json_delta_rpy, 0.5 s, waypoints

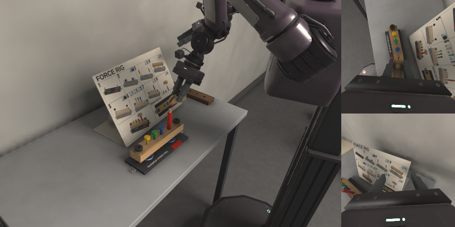R 524 -217 319, 77 28 -57, 34 -94 0, 70. L 421 86 215, 25 39 -88, 84 -54 0, 25. Base. Camera 165 864 684, 28 -78 -55, -93 -37 5

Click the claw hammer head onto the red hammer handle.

{"right": {"position": {"x": -0.1, "y": 0.0, "z": -0.4}}, "left": {"position": {"x": 20.5, "y": 15.6, "z": -18.2}, "rotation": {"roll": 0.1, "pitch": 0.3, "yaw": 15.8}, "grip": 0.01}, "base": {"forward": -0.2, "left": -0.1, "turn_left": 0.0}}
